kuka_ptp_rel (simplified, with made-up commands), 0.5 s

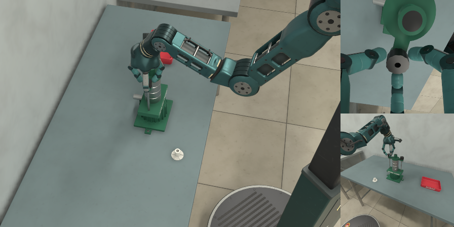R joints -35 23 92 -7 -75 -170, 487 266 255, 0 0 -100, -91 -41 0, 36, tips 0 -26 151, 23 13 152, -23 13 152. Torso joints 834. Base. Camera -355 781 1363, 49 -36 -79, -59 -81 0

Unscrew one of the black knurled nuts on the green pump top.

PTP_REL {A1 -2.35, A2 0.95, A3 -1.63, A4 -10.78, A5 -2.68, A6 15.75}
GRIP(47.6)
SET_thumb({thumb_x 0.0, thumb_y -2.8, thumb_z 0.8})
SET_index({index_x 1.8, index_y 1.2, index_z -0.3})
SET_middle({middle_x -1.6, middle_y 1.1, middle_z -0.3})
